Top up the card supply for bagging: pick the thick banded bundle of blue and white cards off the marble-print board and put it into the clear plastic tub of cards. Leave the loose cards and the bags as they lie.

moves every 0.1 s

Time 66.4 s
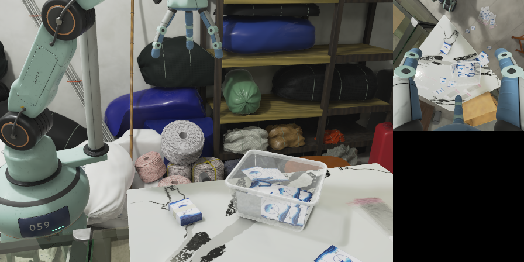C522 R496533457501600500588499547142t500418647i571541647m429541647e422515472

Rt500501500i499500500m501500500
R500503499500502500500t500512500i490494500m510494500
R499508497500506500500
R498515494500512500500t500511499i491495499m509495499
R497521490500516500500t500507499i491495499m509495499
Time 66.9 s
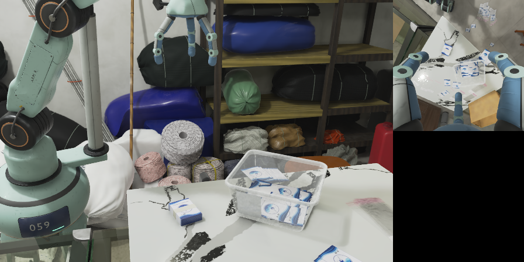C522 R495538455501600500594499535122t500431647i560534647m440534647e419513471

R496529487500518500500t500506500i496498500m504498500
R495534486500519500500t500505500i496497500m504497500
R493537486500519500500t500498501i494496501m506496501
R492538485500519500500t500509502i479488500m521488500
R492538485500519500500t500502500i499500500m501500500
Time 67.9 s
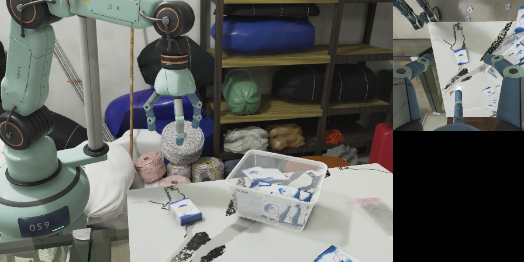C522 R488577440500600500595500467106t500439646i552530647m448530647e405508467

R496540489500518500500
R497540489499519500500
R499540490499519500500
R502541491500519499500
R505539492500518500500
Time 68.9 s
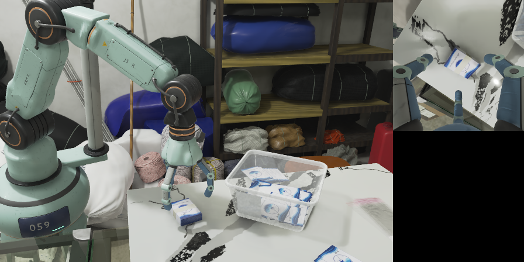C522 R492616432500600500549500413108t500438646i553531646m446531646e418516460

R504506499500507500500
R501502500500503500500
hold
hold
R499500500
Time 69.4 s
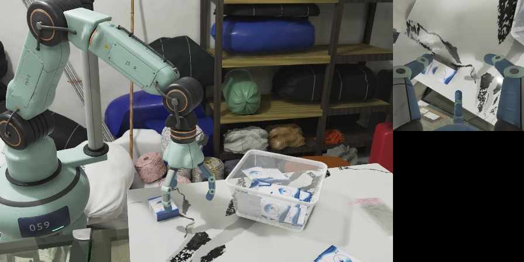C522 R493617432500600500545500411108t500438646i553531646m446531646e419517460

R493500502500501500500
R486500505
R478500508500501500500
R473500509
R476501508
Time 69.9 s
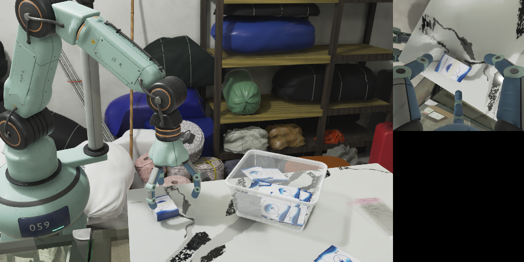C522 R483617435500600500543500410108t500438646i553531646m446531646e412513462

R484501505
R492500502
hold
hold
hold
R498506500t500515500i489494500m511494500
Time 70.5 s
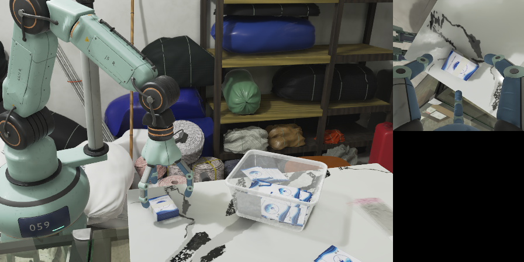C522 R479617436500600500543500410108t500438646i553531646m447531646e409511463

R496513499500501500500
R497516499i489494500m511494500
R499516499500501500500i489494500m511494500
R499514500i490494500m510494500
R499510500t500503500i490494500m510494500
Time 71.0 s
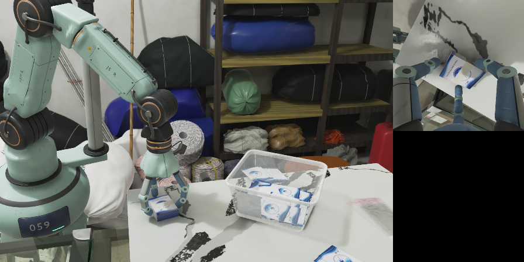C522 R478626436500600500542500409072t500453646i536521646m464521646e411512461

R500505500t500511500i490494500m510494500
Rt500512500i501500500m499500500
Rt500512500i501501500m499501500
Rt500500499i497499499m503499499
Rt500503498i486492496m513493497
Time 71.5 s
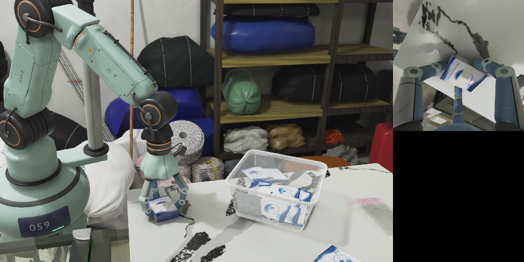C522 R478626436500600500542500409062t500464646i535520647m465519647e412513461

Rt500511496i478488493m521488493
Rt500517495i474486491m526486491
Ri475489491m526488491
R500499500m526489491
R500493500
R502485500
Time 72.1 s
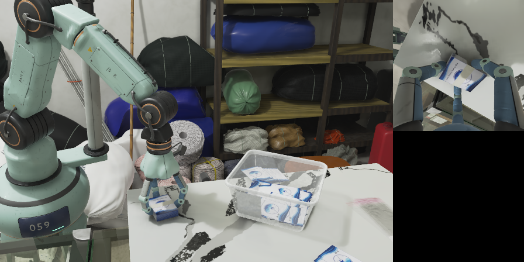C522 R478625436500600500542500409057t500466646i533517646m467517646e411512461

R506473500500502499500i475489491
R511463501500503499500
R519458502499504498500
R529458504499505497500
R537462504500505497500
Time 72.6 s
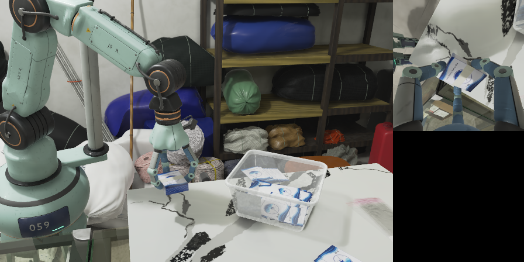C522 R485608436503600499537498407057t500466646i533517646m467517646e409510464

R544468505500505496500
R548475505500505496500
R551481505499505496500
R553487505499505496500
R553491506500505496500
